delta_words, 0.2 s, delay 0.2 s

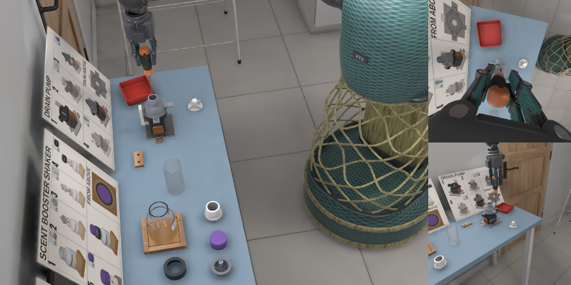R -277 1185 1484, 2 100 8, 100 -2 3, 31. Camera 1433, -4 73 68, 100 6 0

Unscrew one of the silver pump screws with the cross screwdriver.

R left 7 down 1 near 5 ccw 47 close 31
